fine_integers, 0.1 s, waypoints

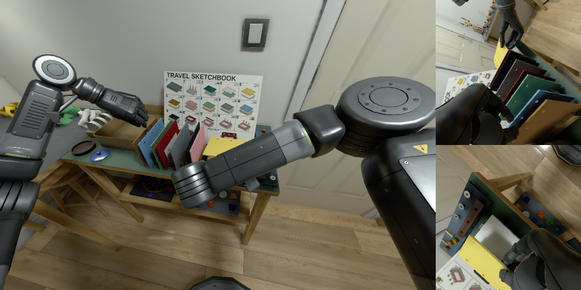R 494 6 902, 98 -14 -10, -13 -15 -98, 0, tips 15 39 124, 20 53 126, 5 52 124, -13 49 122, -27 51 110. L 577 311 964, 42 -5 -91, 12 99 0, 1, tips 15 -35 125, 16 -59 126, 6 -43 74, -10 -40 66, -21 -39 60. Base. Head 4 33. Camera 173 8 1258, 73 6 -68, 7 -100 -1
49361,606,90227,-13460,13196,-13717,0,1497,3891,12393,2003,5327,12559,475,5187,12411,-1263,4858,12162,-2717,5109,10952,57673,31116,96428,1639,26996,-384,90,1524,-3512,12472,1582,-5883,12584,639,-4322,7412,-973,-4009,6590,-2088,-3873,5976,0,0,0,678,5713

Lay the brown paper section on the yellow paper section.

49247,631,90269,-13463,13192,-13707,0,1526,5516,11782,1965,4132,12088,401,5017,12291,-1158,4625,12012,-2709,5106,10952,57640,31106,96436,1639,26999,-383,149,1538,-3542,12479,1521,-5899,12589,636,-4322,7354,-979,-3928,6537,-2165,-3958,5865,-6,13,0,668,5748
